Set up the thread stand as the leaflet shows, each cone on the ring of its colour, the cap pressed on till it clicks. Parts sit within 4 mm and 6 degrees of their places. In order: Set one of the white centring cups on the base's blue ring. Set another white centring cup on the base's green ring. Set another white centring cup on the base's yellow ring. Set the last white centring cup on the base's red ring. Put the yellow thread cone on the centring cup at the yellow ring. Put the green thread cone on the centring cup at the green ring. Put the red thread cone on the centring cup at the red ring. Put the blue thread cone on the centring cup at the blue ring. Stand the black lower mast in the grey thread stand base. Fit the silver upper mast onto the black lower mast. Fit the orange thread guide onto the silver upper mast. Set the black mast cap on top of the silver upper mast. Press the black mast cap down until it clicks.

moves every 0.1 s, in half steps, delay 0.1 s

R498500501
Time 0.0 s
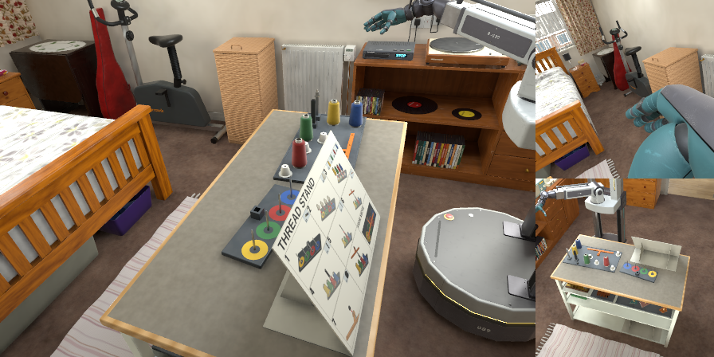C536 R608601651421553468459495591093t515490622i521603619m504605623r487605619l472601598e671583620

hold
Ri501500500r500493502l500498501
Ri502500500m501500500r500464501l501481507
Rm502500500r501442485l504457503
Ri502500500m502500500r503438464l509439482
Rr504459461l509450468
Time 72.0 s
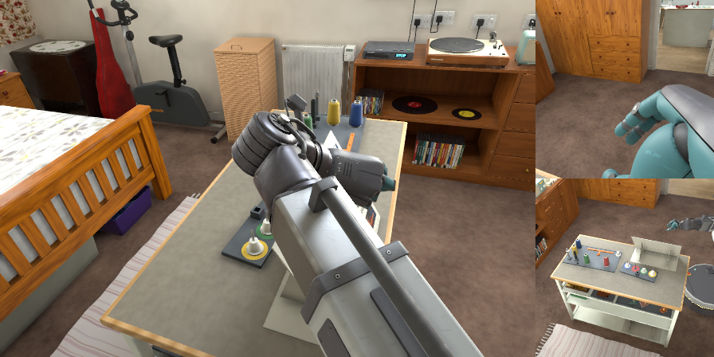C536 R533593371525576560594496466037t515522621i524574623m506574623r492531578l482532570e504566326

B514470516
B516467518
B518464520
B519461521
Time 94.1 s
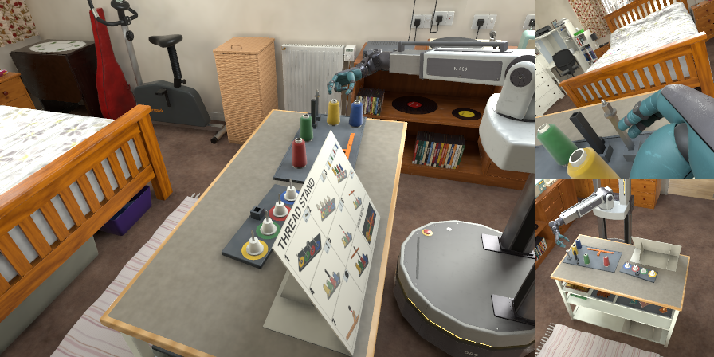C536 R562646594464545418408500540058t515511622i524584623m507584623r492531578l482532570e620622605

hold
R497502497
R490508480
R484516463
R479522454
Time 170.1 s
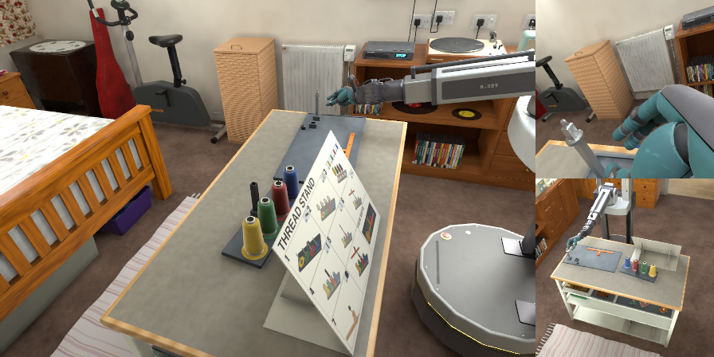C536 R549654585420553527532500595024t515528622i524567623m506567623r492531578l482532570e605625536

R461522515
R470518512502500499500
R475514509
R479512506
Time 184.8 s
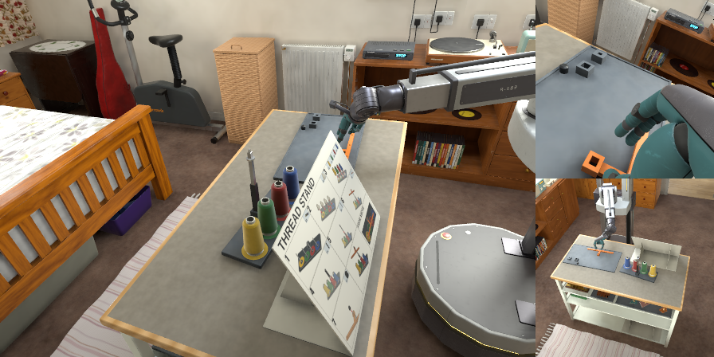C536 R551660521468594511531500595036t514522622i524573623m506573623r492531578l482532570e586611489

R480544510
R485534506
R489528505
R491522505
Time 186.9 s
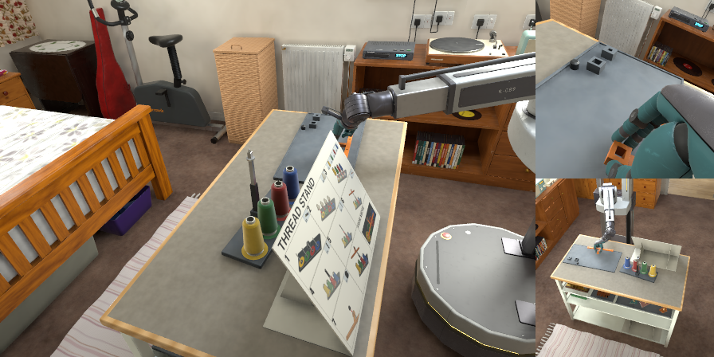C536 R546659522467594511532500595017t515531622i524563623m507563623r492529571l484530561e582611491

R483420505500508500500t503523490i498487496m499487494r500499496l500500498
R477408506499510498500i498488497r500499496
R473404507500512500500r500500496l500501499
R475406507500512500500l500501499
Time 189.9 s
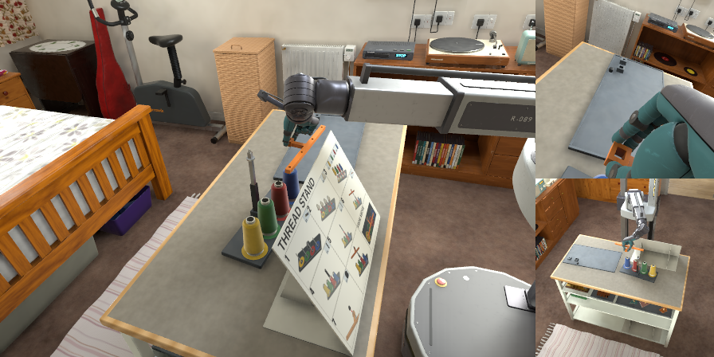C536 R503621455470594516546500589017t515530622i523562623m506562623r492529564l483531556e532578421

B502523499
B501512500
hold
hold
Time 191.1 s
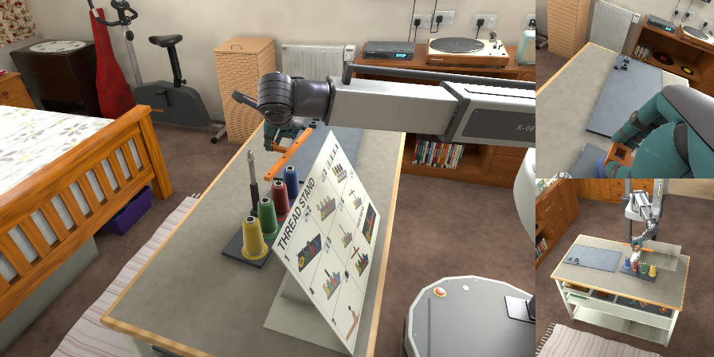C536 R492612441472594517547499588017t515530622i523562623m506563623r492529564l483531556e521570409

R473464476499502498500t503523490i499490497m499488494
R482476486t503525490i499489497
R490488494t503524490m500488495
hold
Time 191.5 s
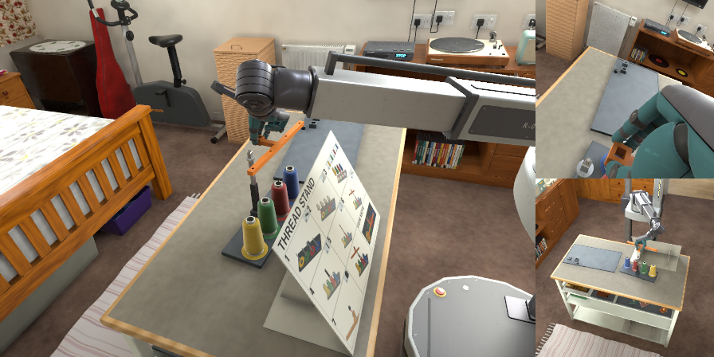C536 R485604435474595517549498587017t515531622i524563623m505563623r492529564l483531556e512563403

hold
R501500502
R499502502
R484512509501498498500
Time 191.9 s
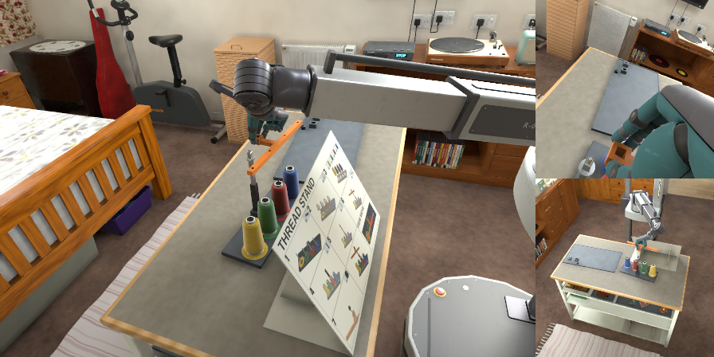C536 R485604435474595517549498587017t515531621i524563623m506563623r492529564l483531556e513563403

R471520516503498497500
R469522517503498497500
R477518513501498498500
R488512508
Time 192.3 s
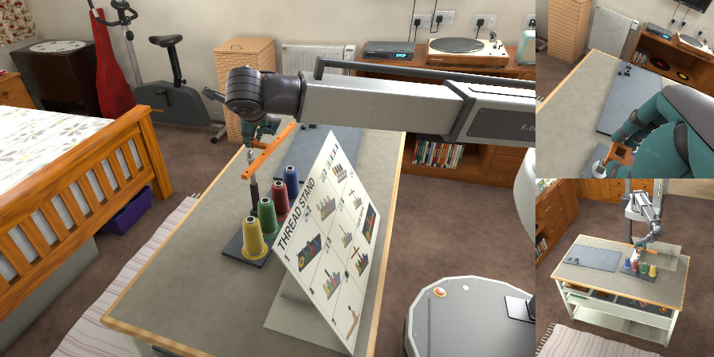C536 R481607437475595519547495588017t515531621i524563623m506563623r492529564l483531556e508567404

R497508505t502520492i498490497m499489495
R501508504t502517494i499492498m500491496
R501510502
R501510502
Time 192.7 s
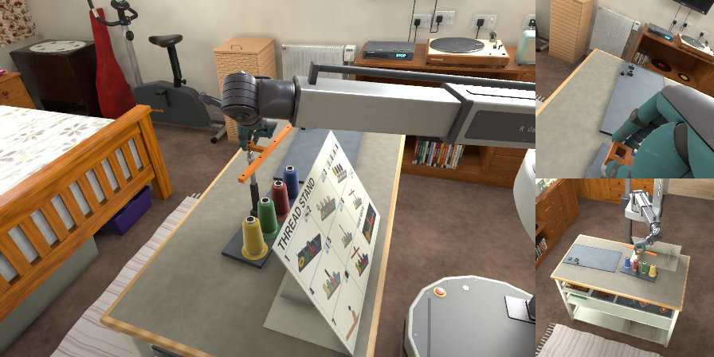C536 R479610438476595519547495588017t515531622i524563623m506563623r492529564l483531556e506569405

R501510502
R501508502
R501506502
R501506502
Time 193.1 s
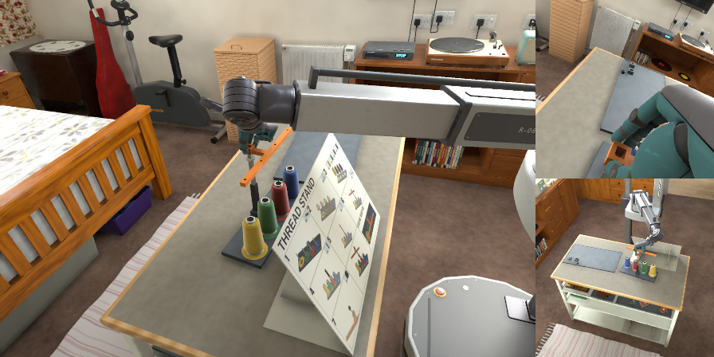C536 R479612438476595519547495588017t515531622i524563623m507563623r492529564l483531556e506571405

R499506502
R499504502
hold
hold
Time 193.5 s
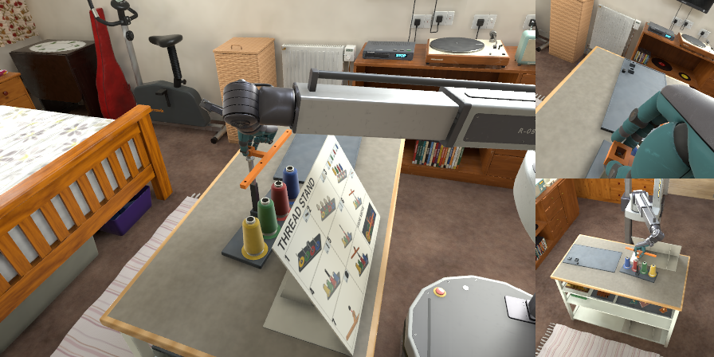C536 R479614438476595519547495588017t515531622i524563623m507563623r492529564l483531556e506572405

R501508502
R501516502
R501514502
R501510502t502513496i499494499m499493497
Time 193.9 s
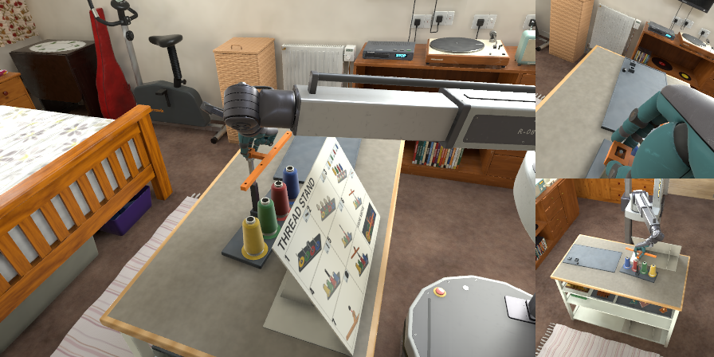C536 R479616438475595519547495588017t515531622i524563623m507563623r492529564l483531556e506574405

Rt501504499i499498500m500498499
Rt500499500i500501500m500501500r500500501l500500501
Rr500500501l500500501
Rt500499500i500501500m500501500r500500499l500500499
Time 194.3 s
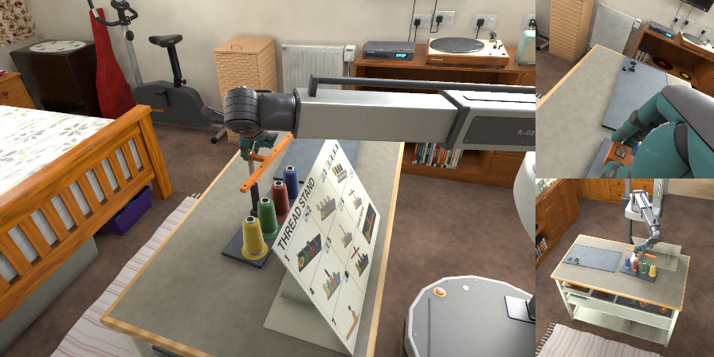C536 R479617438475595519547495588019t515530622i524564623m507564623r492529564l483531556e506575405

Ri500502500m500501500r500500499l500500499
Rt500497500i500503500m500503500r499500500l500500501
Rt500495500i500507500m500506500r500500503l500499504
Rt500496500i500504500r500501507l501499507
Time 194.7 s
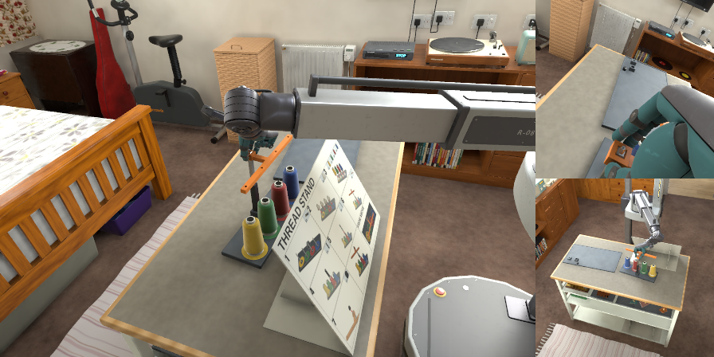C536 R479617438476595519547495588023t515528622i524566623m507566623r492529564l482531556e506575405

Rr500501505l501499508
Rm499501500r499502509l500501508
Rl500501506
Rr499502506
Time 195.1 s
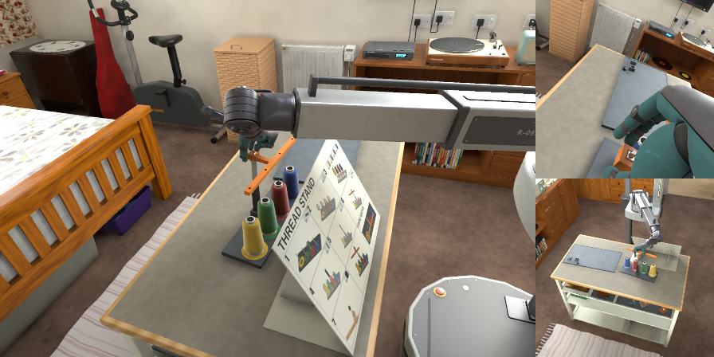C536 R479617438476595519547495588031t515525622i524570623m507571623r492530572l483530564e506575405

Rr500501503l500501502
Rl500501502
Rl500501503
hold
R501498502
R504482499
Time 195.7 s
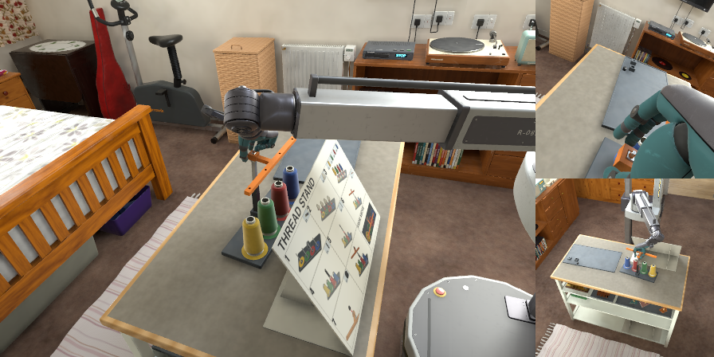C536 R479617438476595519547495588031t515524622i524570623m506571623r491531578l482532570e506575405

R509466495
R513454494
R512450492
R510458493
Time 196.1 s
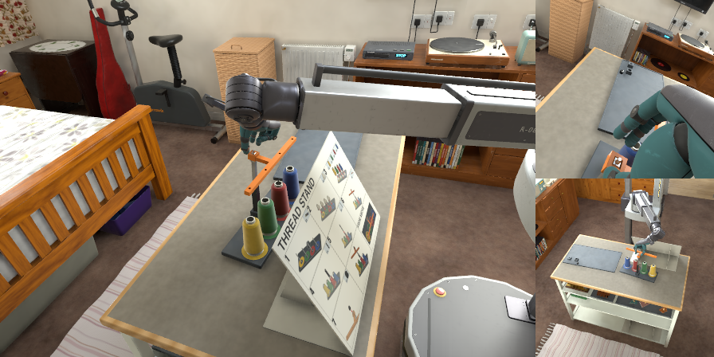C536 R481609436475595519547495588031t515524622i524570623m506571623r491531578l482532570e508569404

R507470496
hold
R501496502
hold
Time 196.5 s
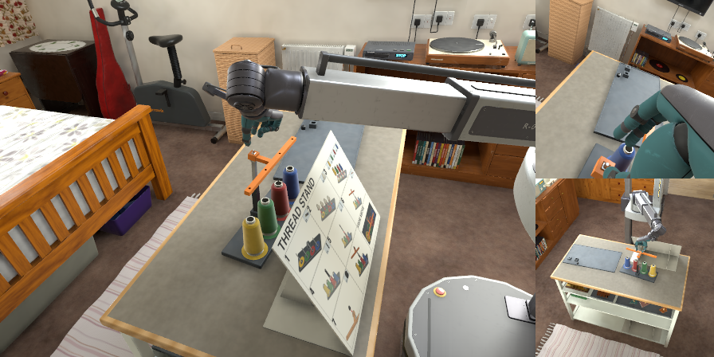C536 R482604435476595519547495588031t515524622i524570623m506571623r491531578l482532570e509563403

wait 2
B501494500
B503483500
B505472500
B507461500
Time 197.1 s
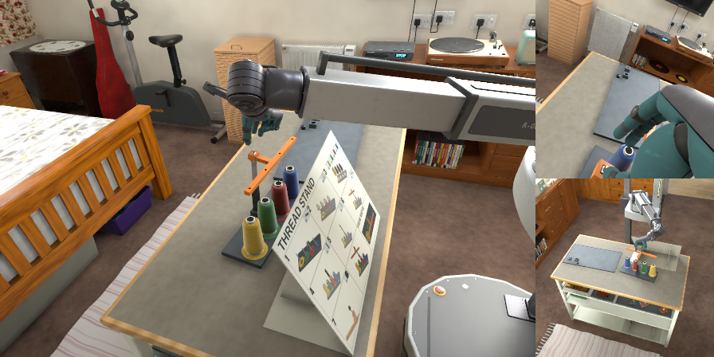C536 R483604437476595519547495588031t515524622i524570623m506571623r491531578l482532570e510563406

B509452500
B510445500
B510440500
B511437500
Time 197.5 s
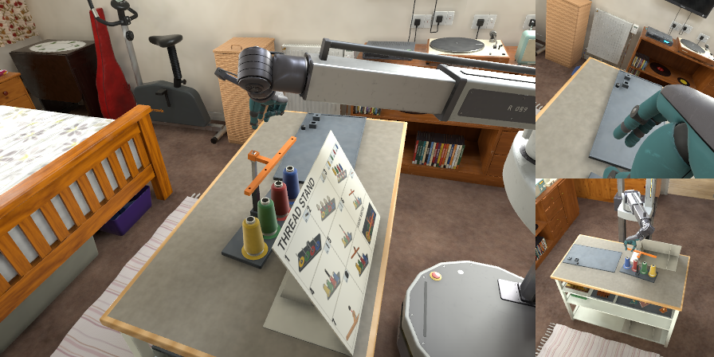C536 R487604462476595519547495588031t515524622i524570623m506571623r491531578l482532570e515563433

B512436500
B511438500
B510441500
B509447500
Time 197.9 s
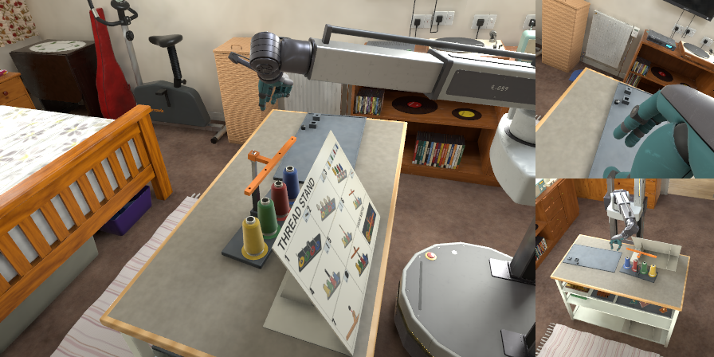C536 R492604489476595519547495588031t515524622i524570623m506571623r491531578l482532570e520563459

B508455501
B507465501
B505476500
B502488500
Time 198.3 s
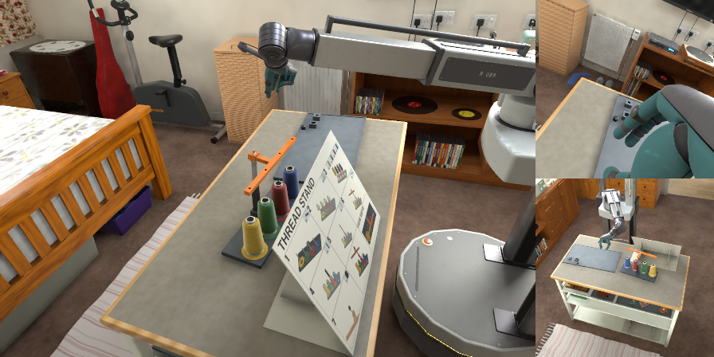C536 R496604507475595518547495588031t515524622i524570623m506571623r491531578l482532570e522563475

hold
hold
hold
hold
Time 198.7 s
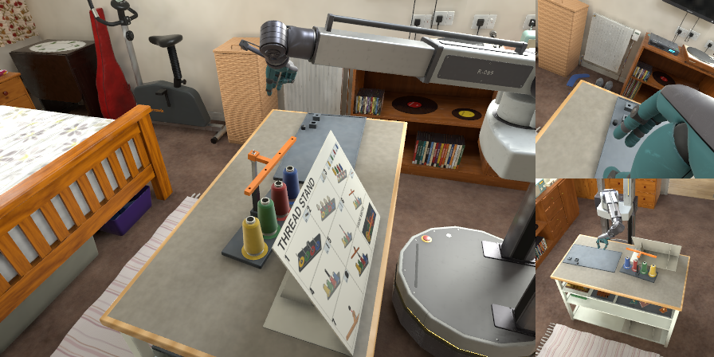C536 R496604508475595519547495588031t515524622i524570623m506571623r491531578l482532570e523563476

R502502508t500501500m500499499
R510514522500496500500
R519528538498490499500
R528540557497486497500
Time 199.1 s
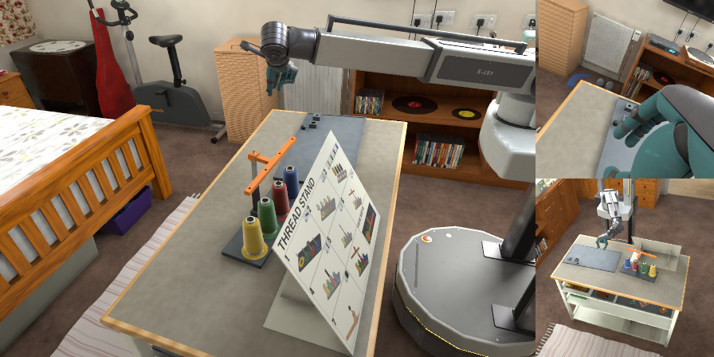C536 R497606511475595518545495589030t515525622i524570623m506570623r491531578l482532570e526566480

R536550569497484497500
R539554574498484499500
R540556576498484499500
R540556576499482496500
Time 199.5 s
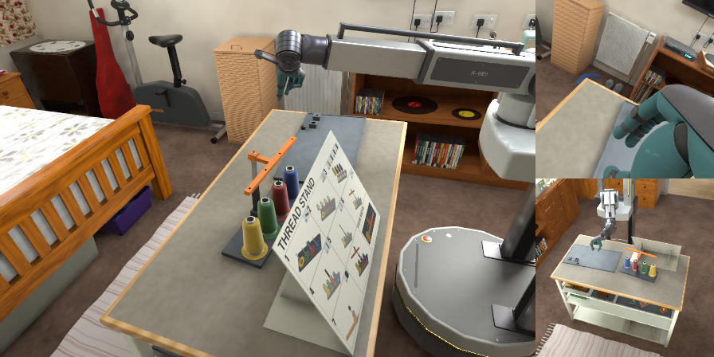C536 R504615523475596513535496594030t515525622i524570623m506570622r491531578l482532570e534573490

R540556576499482496500
R540556576498484499500
R540554576498484499500
R540556576497482497500
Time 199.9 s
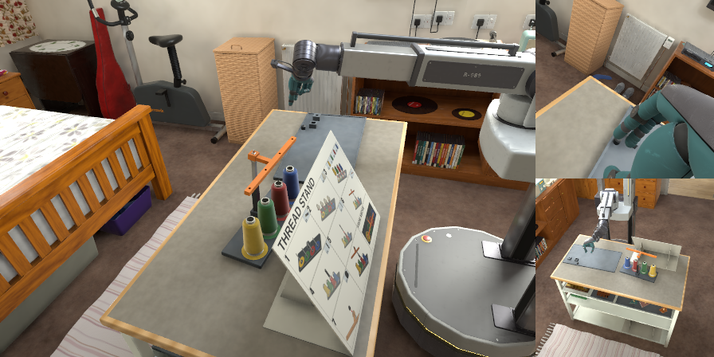C536 R514629541476597508521497598030t515525622i524570623m506570622r491531578l482532570e550586509

R538556577497482497500
R538556577497484497500
R539554574499484498500
R535550567499484498500
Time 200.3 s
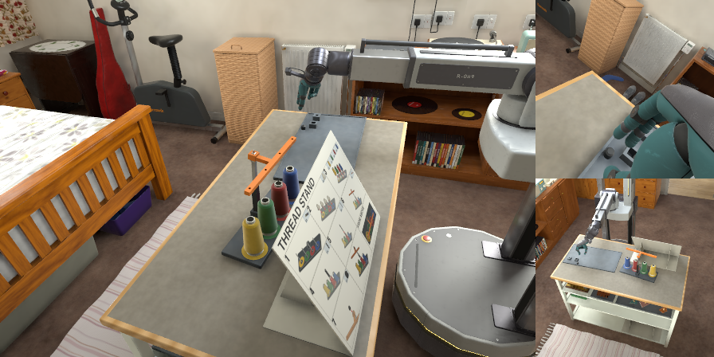C536 R522642558478598502508499600030t515525622i524570623m506570622r491531578l482532570e560596524

R531542560499486498500
R523532546499490498500
R514522529499494498500
R506510515
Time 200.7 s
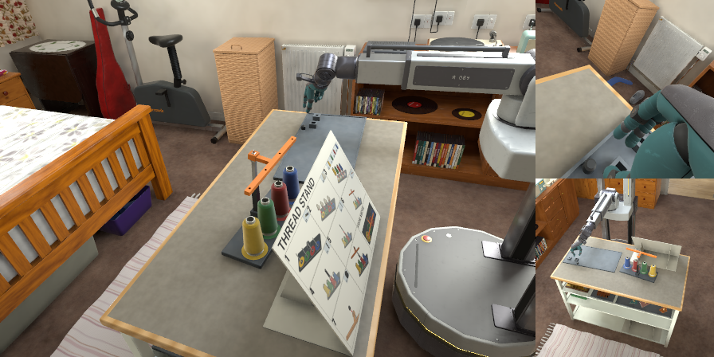C536 R528650568479598500499500600030t515525622i524570623m506570622r491531578l482532570e566601532

hold
hold
R500500500
hold
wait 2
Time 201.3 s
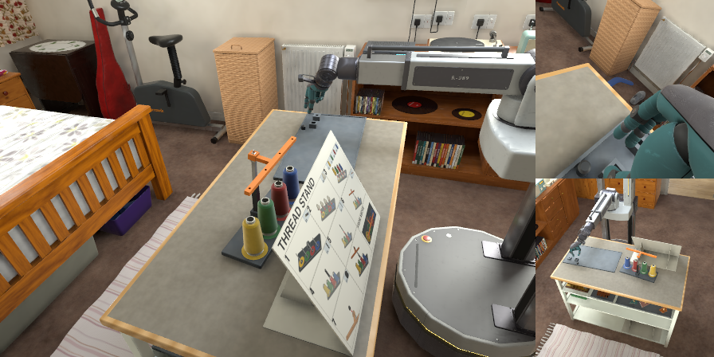C536 R529651570480598500498500600030t515525622i524570623m506570622r491531578l482532570e567602534

R498502501
hold
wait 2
R492522500
R485544500
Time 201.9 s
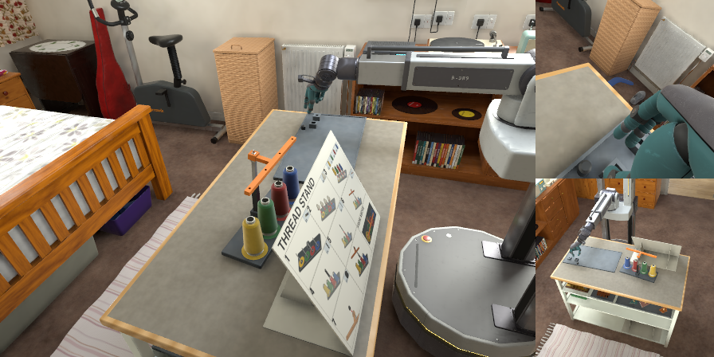C536 R529652570479598500498500600030t515525622i524570623m506570622r491531578l482532570e566603534

R481554499
R481554499
R485546500
R490536501
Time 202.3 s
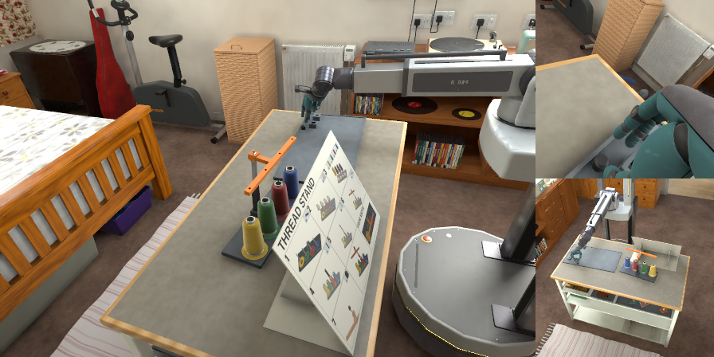C536 R525663569480598500498500600030t515525622i524570623m506570622r491531578l482532570e562613534

R494530500
R494524502
R497514503
hold
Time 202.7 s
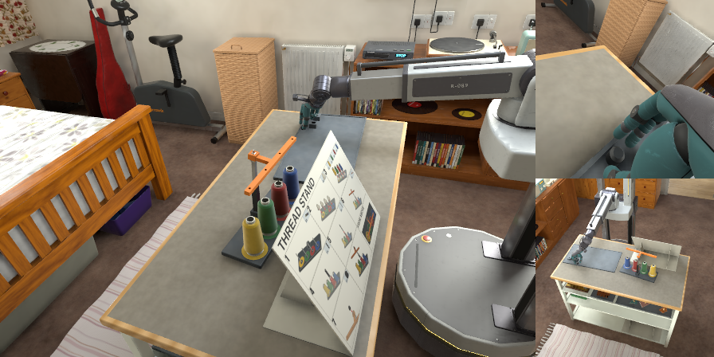C536 R523669569480598500498500600030t515525622i524570623m506570622r491531578l482532570e561617534

hold
R500500500t500503500i500494499m500498500
Rt500505500i500492499m500496500
hold
Rt500504500m500496500
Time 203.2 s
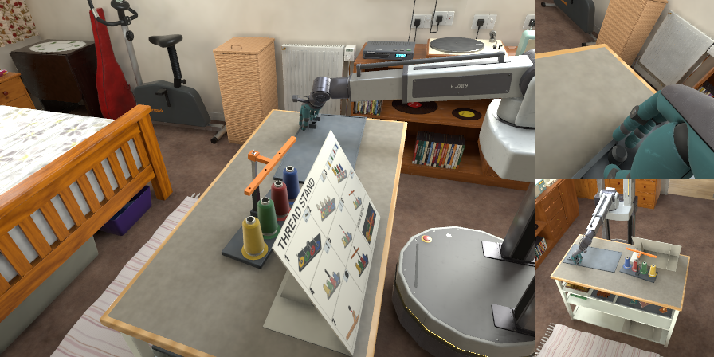C536 R523669569479598500498500600022t515529622i524564623m506567622r491531578l482532570e561617534

Rt500504500i500498500m500496500
Rt500504500m500496500
Rt500504500i500498500m500496500
Rt500504500m500496500
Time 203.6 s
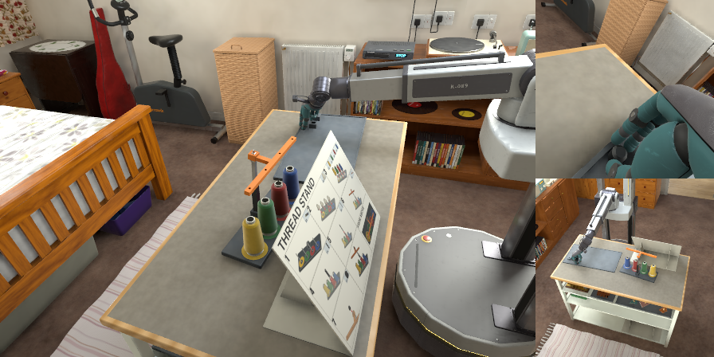C536 R523669569480598500498500600015t515532622i524561622m506563622r491531578l482532570e561617534

Rt500499500i500498500m500496500
Ri499496499m500501500
Rt500505498i499499500m500499499r500500499
Rt501511497i499498500m500498499r500499496l500500498
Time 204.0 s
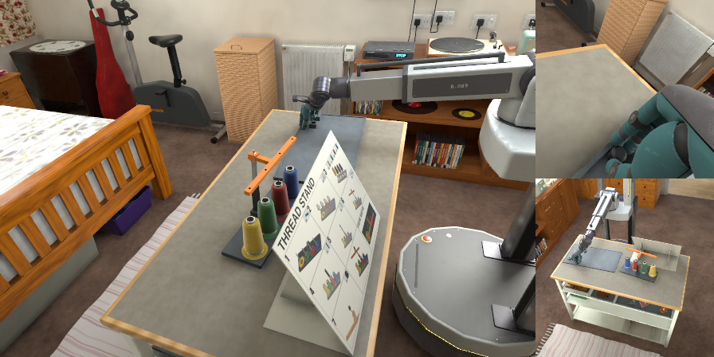C536 R523669569479598500498500600014t515532622i524560622m506561623r491531578l482532570e561617534

Rt501511497m500496499l501499496
Rt501508497i499497499r500499496
R501496502t500507498i499496499m500494498r500499496l502500496
R501486502r500499496l501500496
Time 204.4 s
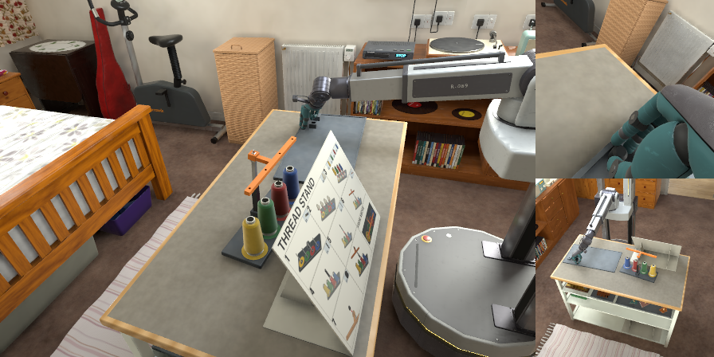C536 R523669569480598500498500600011t516535621i523561622m506562623r491531575l483531566e561617534

R499472502r500499496
R498460501r500499496l501499496
R500458500r500499496l501500496
R501464502
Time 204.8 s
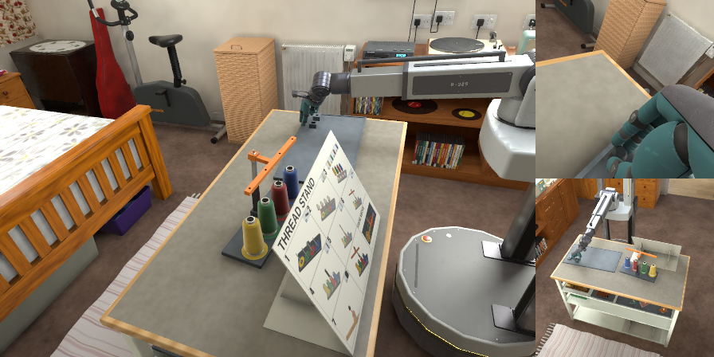C536 R523662569479598500498500600011t516535622i523560622m506561623r492529571l484531561e561610534

R501476502r500499496l500500498
R499490502
R498498501r500500496
hold
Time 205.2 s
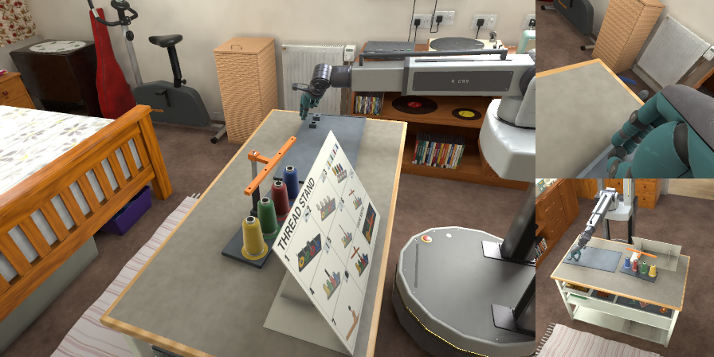C536 R523658569480598500498500600011t516535622i523560622m506561623r492528567l484531558e561608534

hold
R493492481500490500500
R484482459500480500500
R477474438502472501500
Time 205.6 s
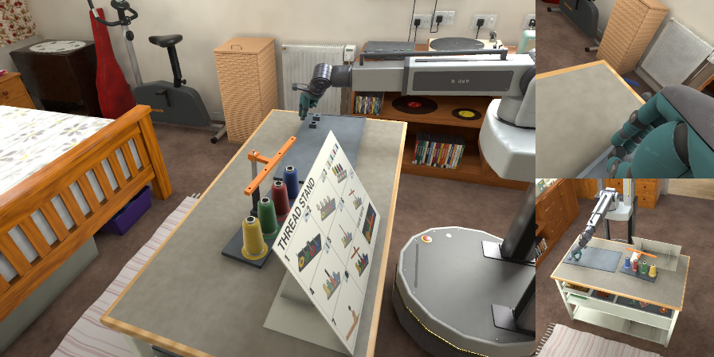C536 R522657566480598499493500600011t516535622i523560622m506561623r492529566l483531557e562607533

R473468425502466501500
R472466421502464499500
R471466419500462500500t499509497i500496499m499494497r500500497
R469466417501462502500t500510496m499493497l500501500
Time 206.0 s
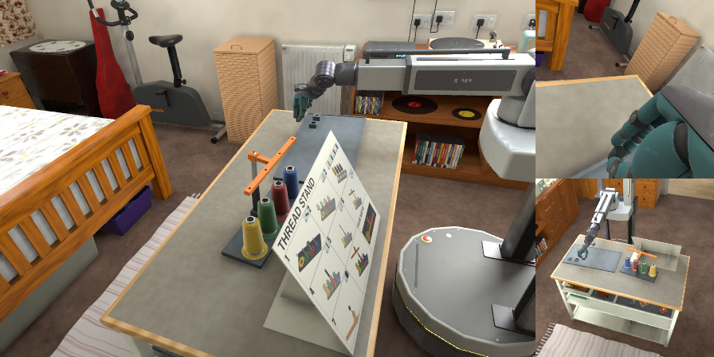C536 R516649547481598495464498593011t515535622i523560622m506561623r492529566l483531557e563600520

R469466419502462501500t500511496i500495499
R469466419502462499500i499496499
R469464419500462500500
R471466419501464502500
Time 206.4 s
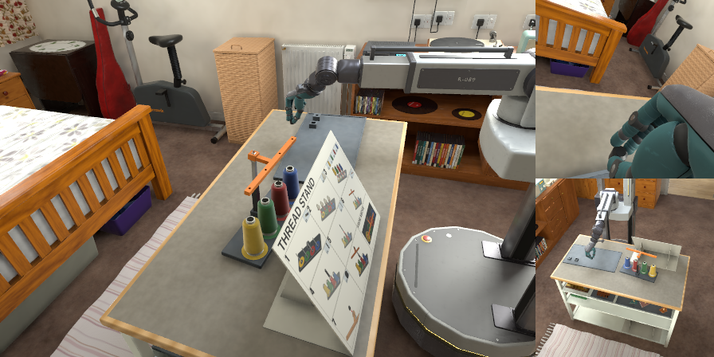C536 R510642531483598492443496582009t515535622i524559622m506561623r492529565l483531557e563596512

R471466419501464502500
R469466419501462502500
R469466419501462502500
R469464419501462502500
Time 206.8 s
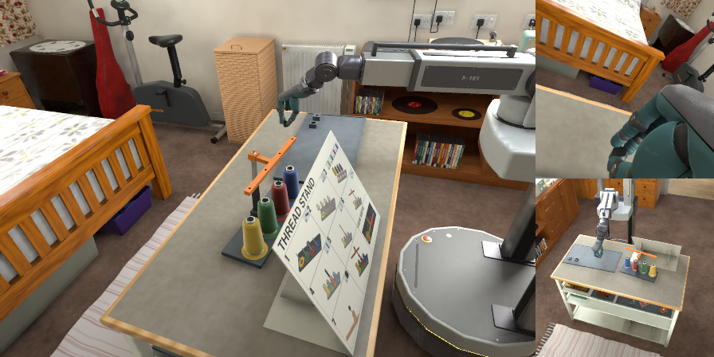C536 R504635513484598489422495563010t515535622i523558622m505561623r492529565l483531557e561590503

R470464421501462502500
R469466419501462502500
R470466421499462502500
R469466419499462502500
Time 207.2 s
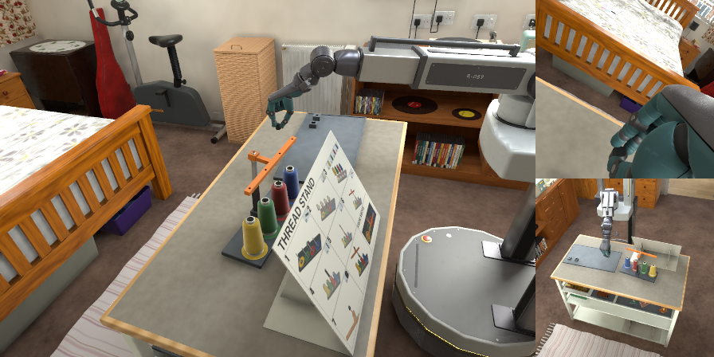C536 R497626492487598486406493535010t515535622i523558622m505561623r492529565l483531557e555583493

R470464421501464502500
R469464419501464502500
R467466420499462502500t499510497m500493497
R467466420499462502500
